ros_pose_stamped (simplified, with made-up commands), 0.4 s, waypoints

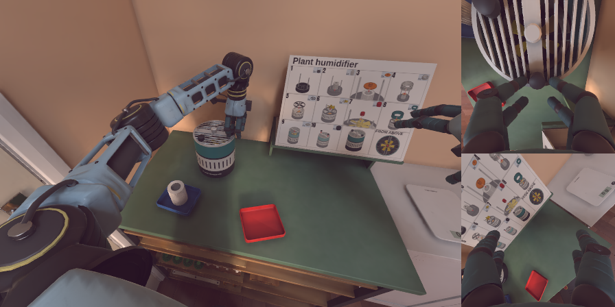R 556 -149 1185, 63 11 -77, -36 -84 -42, 112, tips 19 -66 131, 19 66 131, -19 66 131, -19 -66 131. L 585 312 1016, 0 0 -100, 96 28 0, 32, tips 18 24 131, 19 -24 131, -19 -24 131, -19 23 131. Base. Head 32 44. Camera 124 44 1416, 61 38 -69, 53 -85 0
right_pose: {position: {x: 0.5556, y: -0.1493, z: 1.1850}, orientation: {x: -0.907, y: 0.246, z: -0.309, w: 0.145}}
right_gripper: {position: 0.1117}
right_thumb: {thumb_x: 0.0186, thumb_y: -0.0660, thumb_z: 0.1311}
right_index: {index_x: 0.0186, index_y: 0.0659, index_z: 0.1311}
right_middle: {middle_x: -0.0186, middle_y: 0.0659, middle_z: 0.1311}
right_ring: {ring_x: -0.0186, ring_y: -0.0660, ring_z: 0.1311}
left_pose: {position: {x: 0.5854, y: 0.3123, z: 1.0164}, orientation: {x: -0.601, y: -0.799, z: 0.001, w: 0.001}}
left_gripper: {position: 0.0320}
left_thumb: {thumb_x: 0.0184, thumb_y: 0.0239, thumb_z: 0.1307}
left_index: {index_x: 0.0186, index_y: -0.0243, index_z: 0.1310}
left_middle: {middle_x: -0.0186, middle_y: -0.0239, middle_z: 0.1310}
left_ring: {ring_x: -0.0186, ring_y: 0.0235, ring_z: 0.1311}
base: {forward: 0.0000, left: 0.0000, turn_left: 0.000}
head: {pan: 0.561, tilt: 0.764}

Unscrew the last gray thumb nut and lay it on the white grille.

right_thumb: {thumb_x: 0.0186, thumb_y: -0.0658, thumb_z: 0.1312}
right_index: {index_x: 0.0186, index_y: 0.0657, index_z: 0.1312}
right_middle: {middle_x: -0.0186, middle_y: 0.0657, middle_z: 0.1312}
right_ring: {ring_x: -0.0186, ring_y: -0.0657, ring_z: 0.1312}
left_pose: {position: {x: 0.5679, y: 0.3156, z: 1.0165}, orientation: {x: -0.918, y: -0.398, z: 0.000, w: 0.002}}
left_gripper: {position: 0.0317}
left_thumb: {thumb_x: 0.0184, thumb_y: 0.0238, thumb_z: 0.1307}
left_index: {index_x: 0.0186, index_y: -0.0240, index_z: 0.1309}
left_middle: {middle_x: -0.0186, middle_y: -0.0235, middle_z: 0.1311}
left_ring: {ring_x: -0.0186, ring_y: 0.0231, ring_z: 0.1311}
head: {pan: 0.559, tilt: 0.765}
